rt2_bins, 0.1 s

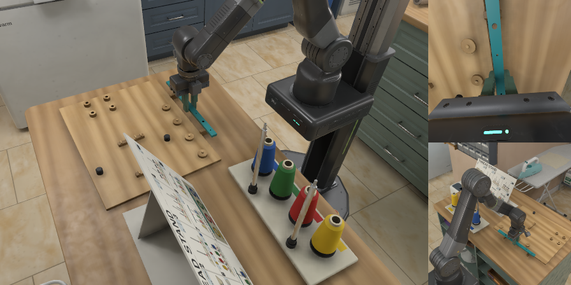R 498 -104 40, 0 -1 -100, -100 -1 0, 17. Base. Camera 902 659 764, -38 -58 -72, -86 52 4

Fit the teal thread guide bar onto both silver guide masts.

0 125 141 140 128 128 127 255 128 128 128
